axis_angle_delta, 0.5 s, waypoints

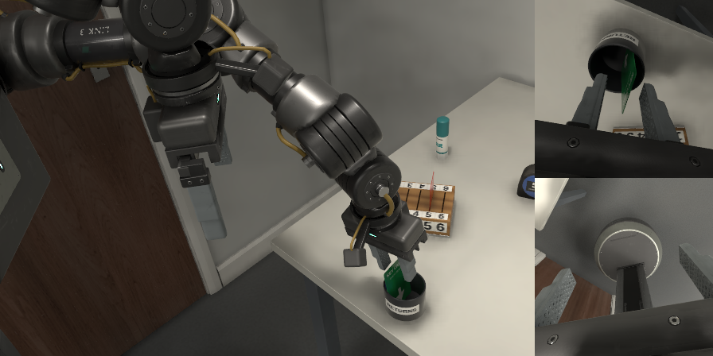R 452 -69 390, 0 0 -100, 0 -100 0, 110. L 657 58 86, 19 6 -98, -70 70 -9, 36. Camera 561 -513 743, -10 78 -62, 99 -1 -17

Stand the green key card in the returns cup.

right position: 0.0 0.0 0.0
left position: -1.4 0.5 6.9; rotation: -0.50 -0.76 0.41 0.1; gripper: 6.0
